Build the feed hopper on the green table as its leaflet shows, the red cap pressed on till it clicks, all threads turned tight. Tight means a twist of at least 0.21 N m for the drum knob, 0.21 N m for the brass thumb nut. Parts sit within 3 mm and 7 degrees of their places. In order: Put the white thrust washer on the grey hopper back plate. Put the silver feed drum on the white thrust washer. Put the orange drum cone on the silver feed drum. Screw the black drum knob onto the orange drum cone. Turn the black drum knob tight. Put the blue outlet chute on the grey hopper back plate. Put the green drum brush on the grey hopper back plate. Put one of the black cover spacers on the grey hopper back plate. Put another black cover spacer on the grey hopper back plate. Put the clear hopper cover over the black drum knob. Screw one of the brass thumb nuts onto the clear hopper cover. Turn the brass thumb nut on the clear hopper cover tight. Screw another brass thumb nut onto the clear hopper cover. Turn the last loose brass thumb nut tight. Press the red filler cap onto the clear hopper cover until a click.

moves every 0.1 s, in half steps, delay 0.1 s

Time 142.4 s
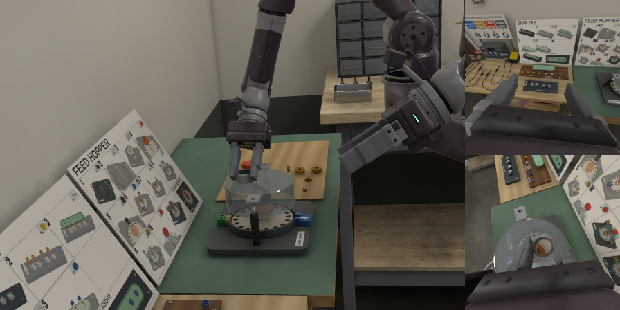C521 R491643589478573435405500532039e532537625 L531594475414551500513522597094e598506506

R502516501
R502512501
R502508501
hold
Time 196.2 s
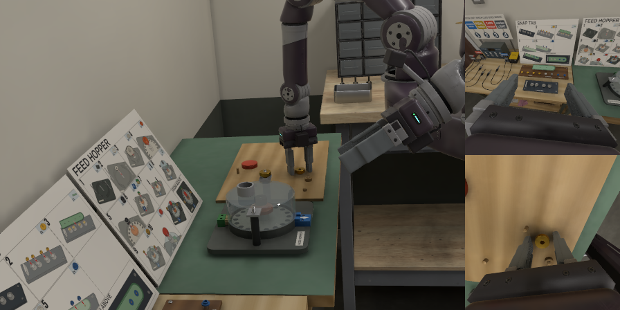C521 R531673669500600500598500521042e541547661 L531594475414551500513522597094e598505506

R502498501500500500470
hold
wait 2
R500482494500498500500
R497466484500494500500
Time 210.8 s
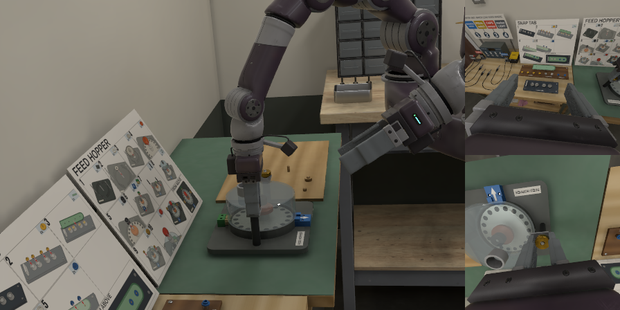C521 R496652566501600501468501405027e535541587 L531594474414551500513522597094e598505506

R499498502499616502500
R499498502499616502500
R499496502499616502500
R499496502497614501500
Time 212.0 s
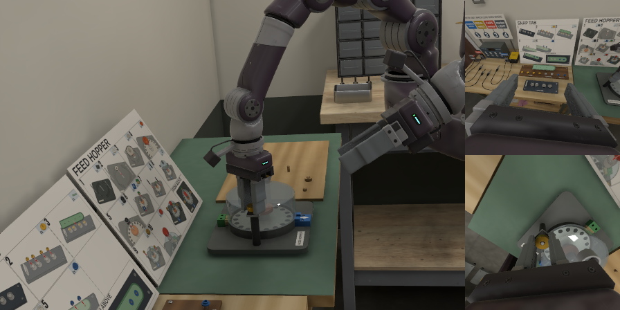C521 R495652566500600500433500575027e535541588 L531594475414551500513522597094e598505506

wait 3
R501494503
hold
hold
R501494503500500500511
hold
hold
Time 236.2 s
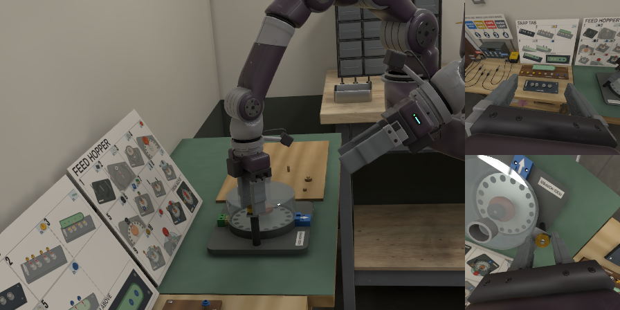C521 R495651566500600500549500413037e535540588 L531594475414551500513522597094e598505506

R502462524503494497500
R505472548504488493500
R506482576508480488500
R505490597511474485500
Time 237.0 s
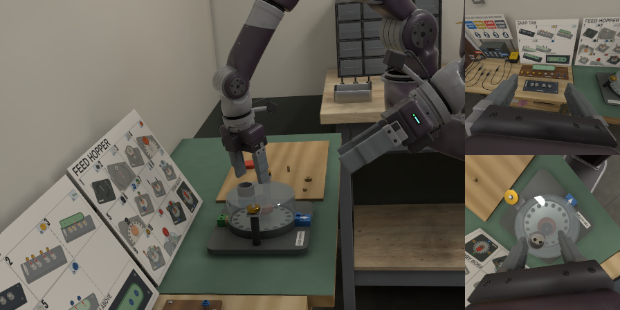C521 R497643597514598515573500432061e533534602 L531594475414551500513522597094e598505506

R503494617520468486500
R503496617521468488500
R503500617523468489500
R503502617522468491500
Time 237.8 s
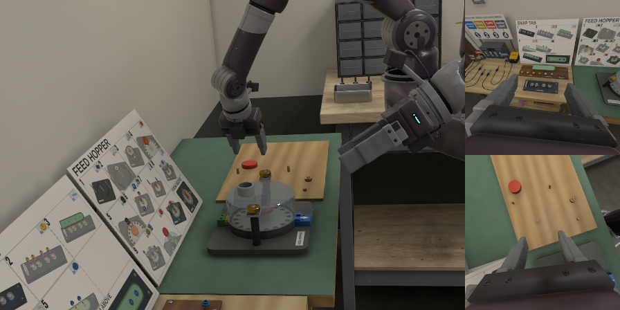C521 R498644641515588545595500468061e529536616 L531594475414551500513522597094e598505506

R498514613525468496500
R498516613524468498500
R498518613523468499500
R498518613525468502500
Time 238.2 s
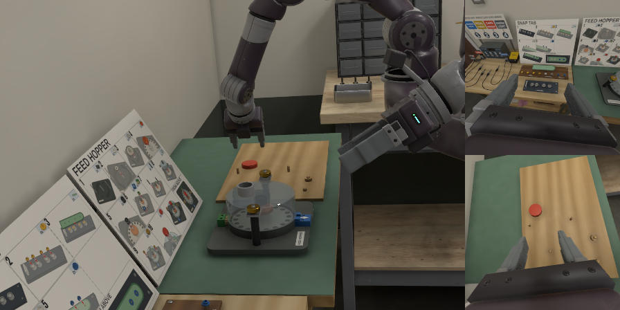C521 R497648668505578562600499493061e528542628 L531594475414551500513522597094e598505506

R496518611525466502500
R495518608524468504500
R496524594520472504500
R497532573516476503500
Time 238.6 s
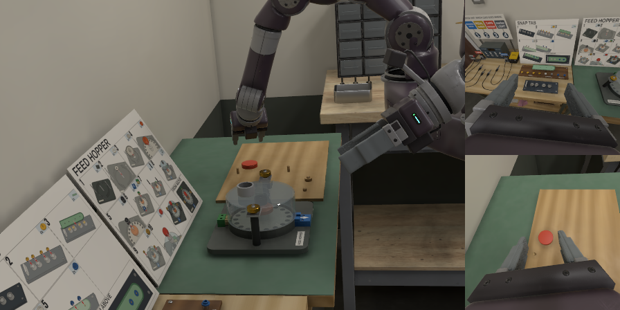C521 R496652690489568573599500515061e530550639 L531594475414551500513522597094e598505506

R499538542511486504500
R501538517506494502500
R501526504
R502512501
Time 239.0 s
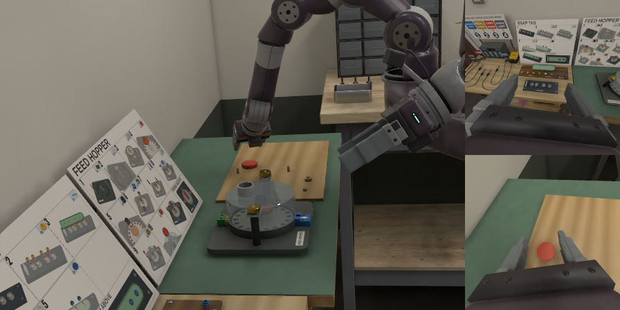C521 R496660695485565575598499521061e530558643 L531594475414551500513522597094e598505506

R503502499
hold
hold
hold
hold
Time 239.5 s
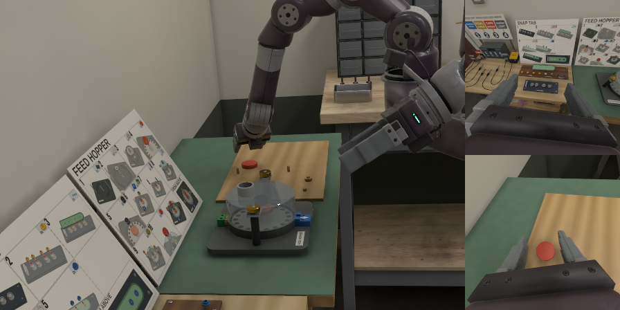C521 R496660695484564575598500521061e530559643 L531594475414551500513522597094e598505506

hold
R503498499
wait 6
R503514499
R501528498
R501540498501500503500
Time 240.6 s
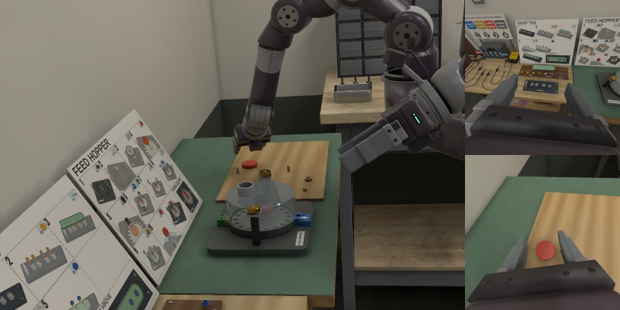C521 R496662695484564575598499521061e530560643 L531594475414551500513522597094e598505506

R501542498
R503538499
R503526499
R503512499
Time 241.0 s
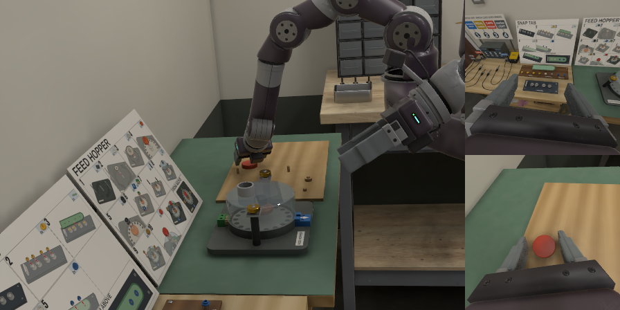C521 R496671695484564575598500521061e528569643 L531594475414551500513522597094e598505506

hold
hold
R502498501500500500460
R502498501500500500460
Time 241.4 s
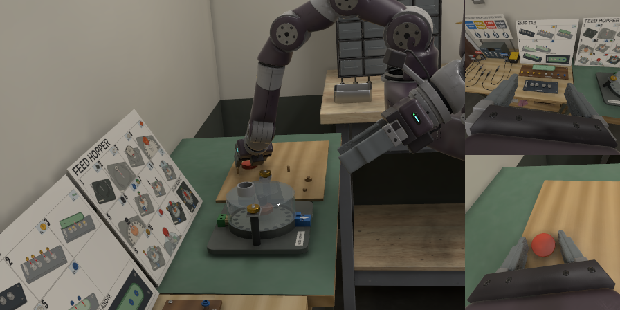C521 R496672695484564575598500521047e528570643 L531594475414551500513522597094e598505506

R502498501500500500460
R502498501500500500490
R502498501500500500490
R503498499500500500490
hold
hold
R502498501
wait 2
R502480501
R501460496500498500500
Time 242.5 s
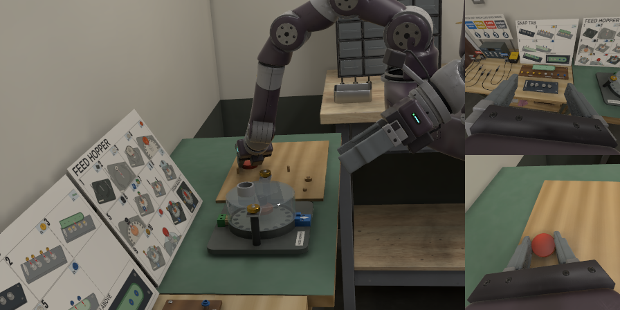C521 R496672695484564575598500521046e528570643 L531594475414551500513522597094e598505506

R499450478500492500500
R496452454500486500500
R492458423500474500500
R489466401500466500500
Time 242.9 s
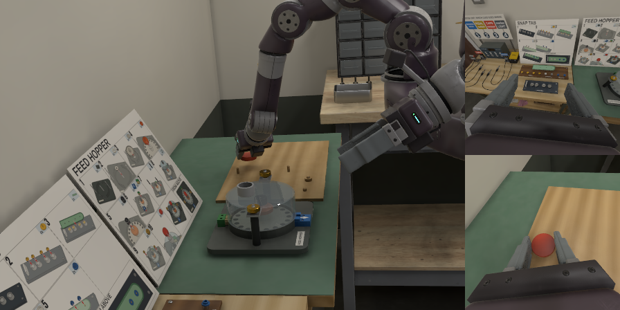C521 R495662689478564574596501528046e531558637 L531594475414551500513522597094e598505506

R486472390500462500500
R487474388500462500500
R487474388500462500500
R488474386500460500500
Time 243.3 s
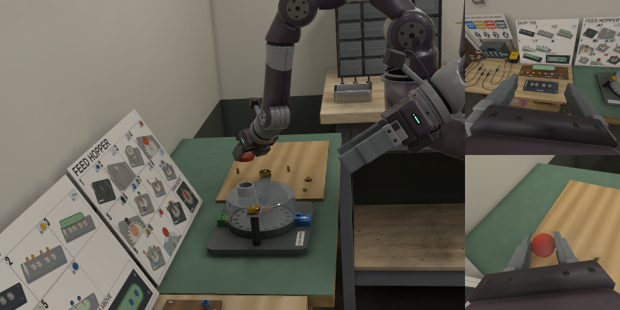C521 R492656666459564566585500553046e534551624 L531594475414551500513522597094e598505506

R488474386500460500500
R488474384498460499500
R488474384498460499500
R488474384499460502500
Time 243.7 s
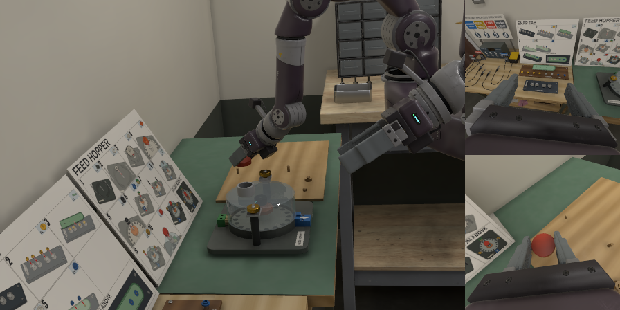C521 R490651643443564552567500574046e538545612 L531594475414551500513522597094e598505506

R488474384499460502500
R488474384498460499500
R490474385498460499500
R492474385500460500500
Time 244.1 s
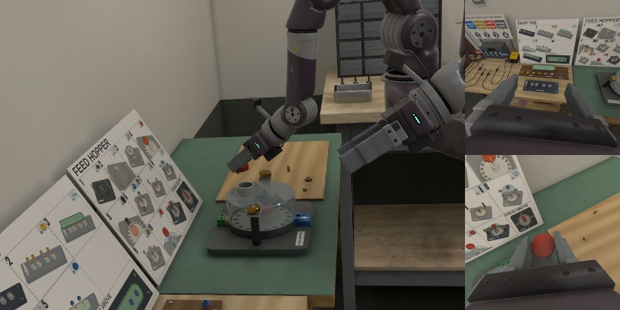C521 R487645619431564535545500589046e544541603 L531594475414551500513522597094e598505506

R493476394500464500500
R493480409498468499500
R494492437498478499500
R498504463498486499500
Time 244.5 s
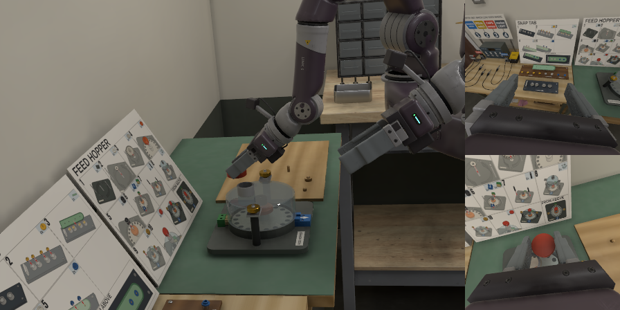C521 R485641599425563518523500597046e547538597 L531594475414551500513522597094e598505506

R499510483
hold
R502500501499498502500
hold
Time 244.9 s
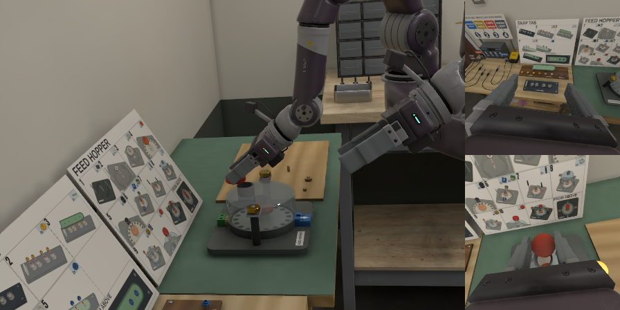C521 R485643595424564514519500598046e547539596 L531594475414551500513522597094e598505506

hold
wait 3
R499500502
hold
hold
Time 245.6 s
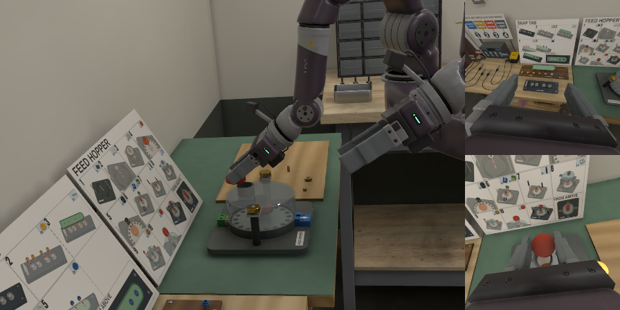C521 R485643595424563514518500598046e547540596 L531594475414551500513522597094e598505506

hold
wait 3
R516498495501500498500
R529500489
R529504489
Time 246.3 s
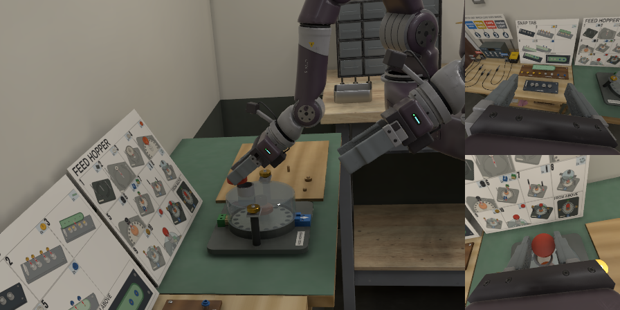C521 R487643595424564514518500598046e547539596 L531594475414551500513522597094e598505506

R522508492498500499500
R511512498
R504514499
R502510501
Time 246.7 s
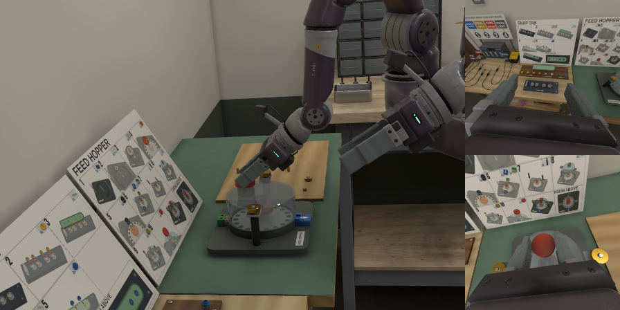C521 R490645593425564513518501598046e549541593 L531594475414551500513522597094e598505506

R502506501
hold
hold
hold
R501502503
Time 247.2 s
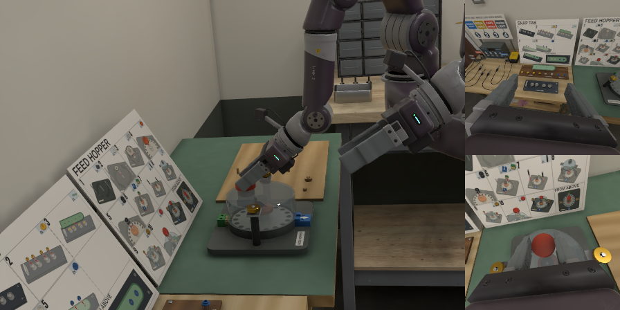C521 R490646593425564513518500598046e548542593 L531594475414551500513522597094e598505506

R501506503
R501508503
R504510501
R504512501501500498500
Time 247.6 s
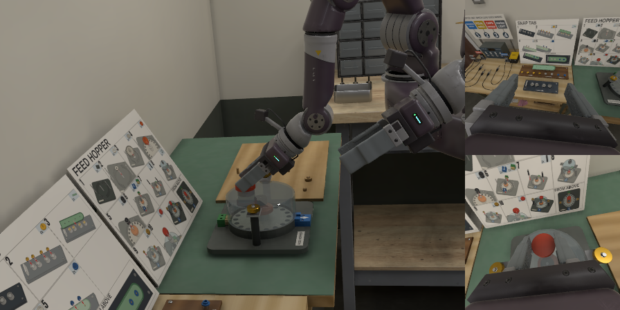C521 R490647593424563514518501598046e548543593 L531594475414550500513522597094e598505506

hold
hold
R501504503
R501498503
R501496503
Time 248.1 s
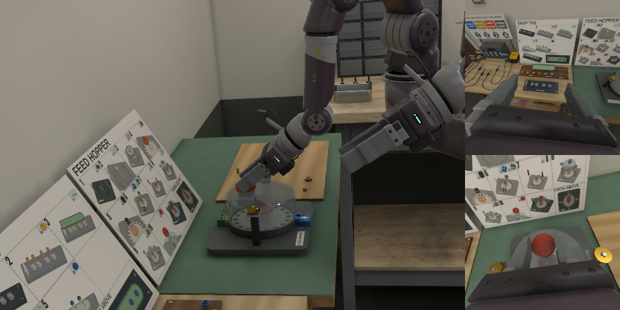C521 R490647593424564514518500598046e548543593 L531594475414551500513522597094e598505506

R501494503
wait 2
R502496501
R502498501500500500510
hold
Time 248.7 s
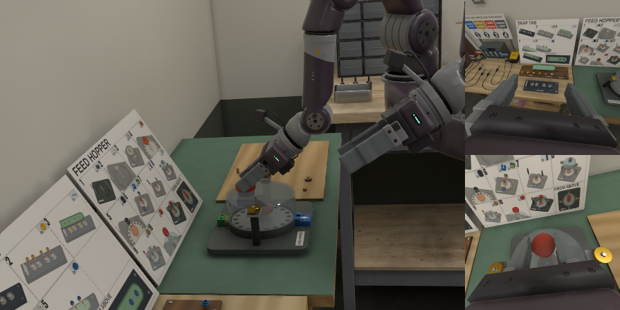C521 R490647593425565514518500598046e548542593 L531594475414551500513522597094e598505506

hold
hold
R503498503
R503482503
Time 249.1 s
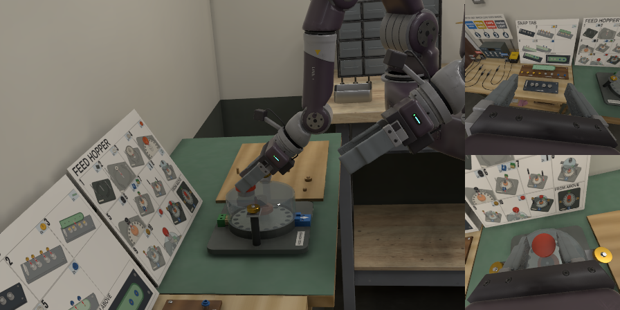C521 R490647593425565513518500598056e548542593 L531594475414551500513522597094e598505506

R506462502
R522438499
R537422496
R549418493
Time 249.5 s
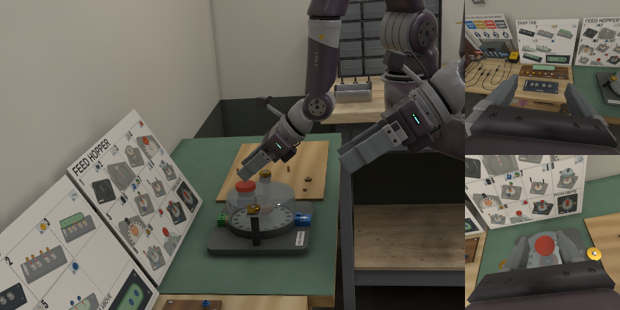C521 R494635592425565513518500598056e555531595 L531594475414551500513522597094e598505506

R551422494
R544438496
R530454498
R517474499
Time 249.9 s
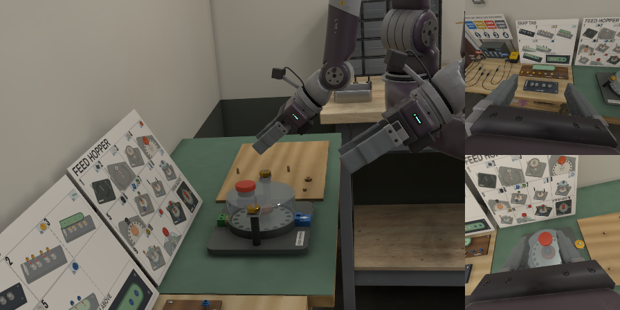C521 R503622591425565513518501598056e565520598 L531594475414551500513522597094e598505506

hold
R501498503
hold
hold
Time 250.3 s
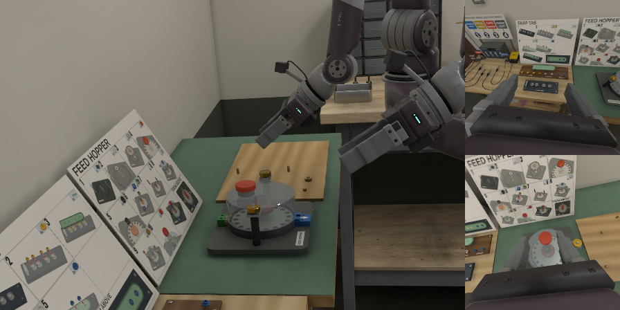C521 R503621591425565513518500598056e566518598 L531594475414551500513522597094e598505506

hold
hold
hold
hold
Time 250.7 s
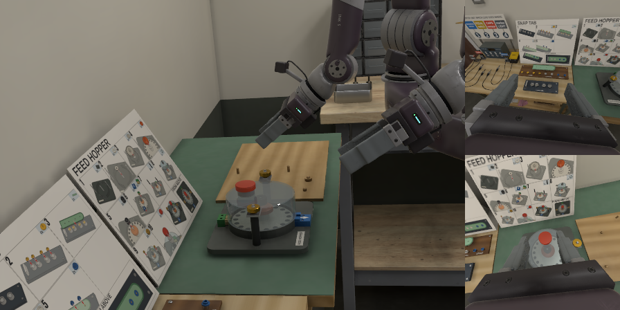C521 R504621591425565514518500598056e566518598 L531594475414551500513522597094e598505506

hold
hold
hold
hold
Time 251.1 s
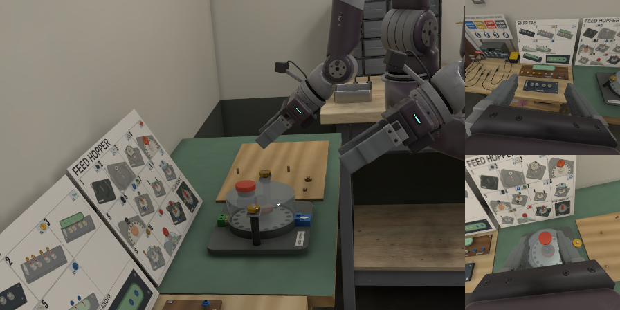C521 R503621591425565514518500598056e566518598 L531594475414551500513522597094e598505506

done
